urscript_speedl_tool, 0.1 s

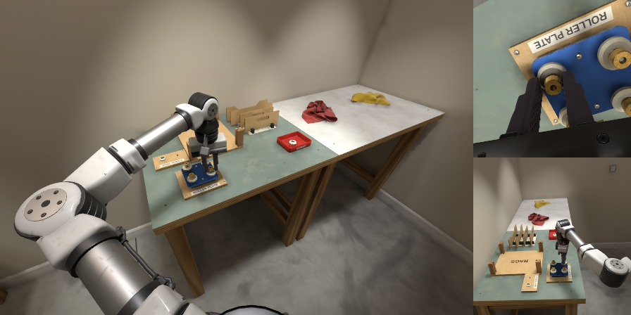R -90 436 483, 0 100 1, -96 0 -28, 23. Base. Camera 509, 0 63 78, 100 0 0

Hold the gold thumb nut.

speedl(in_tool([0.000, 0.000, 0.000, 0.02, 0.00, -2.24]), a=5)
rq_move(201)
set_base([0.000, 0.000, 0.00])
